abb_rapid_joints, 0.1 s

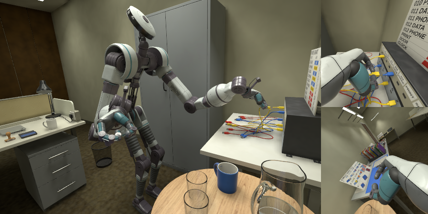R joints 8 19 31 133 -13 -63 111, 536 -618 1040, 93 -16 -34, -17 -99 1, 6, tips 24 39 133, 26 77 136, 9 54 93. L joints 55 10 -20 92 -27 -99 113, 865 265 950, 62 2 -78, 6 -100 2, 0, tips 23 -45 133, 27 -74 136, 9 -56 79. Torso joints 493. Base. Camera 909 -915 1251, -58 77 -24, 81 59 -7
T_ROB_R: MoveAbsJ [7.7,18.6,31.4,132.8,-12.8,-63.3,110.9], vmax, fine, tool0;
T_ROB_R: g_MoveTo 6.5;
T_ROB_R: Set_thumb [24.2,38.8,133.3];
T_ROB_R: Set_index [26.3,77.3,135.7];
T_ROB_R: Set_middle [8.9,54.0,92.8];
T_ROB_L: MoveAbsJ [54.9,10.5,-19.8,91.7,-27.0,-99.0,112.6], vmax, fine, tool0;
T_ROB_L: g_MoveTo 0.0;
T_ROB_L: Set_thumb [23.5,-44.7,133.0];
T_ROB_L: Set_index [26.9,-73.7,136.2];
T_ROB_L: Set_middle [8.7,-55.6,78.5];
Set_torso [492.6];
Set_base [0.0,0.0,0.0];

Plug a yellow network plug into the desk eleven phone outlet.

T_ROB_R: MoveAbsJ [7.7,18.6,31.4,132.8,-12.7,-63.3,110.9], vmax, fine, tool0;
T_ROB_R: g_MoveTo 6.6;
T_ROB_R: Set_thumb [24.2,38.6,133.3];
T_ROB_R: Set_index [26.0,76.5,135.9];
T_ROB_R: Set_middle [8.9,54.0,92.9];
T_ROB_L: MoveAbsJ [57.9,10.0,-18.3,84.7,-29.3,-99.9,116.0], vmax, fine, tool0;
T_ROB_L: Set_thumb [26.8,-62.8,122.6];
T_ROB_L: Set_index [31.1,-54.8,125.4];
T_ROB_L: Set_middle [8.7,-55.5,78.6];
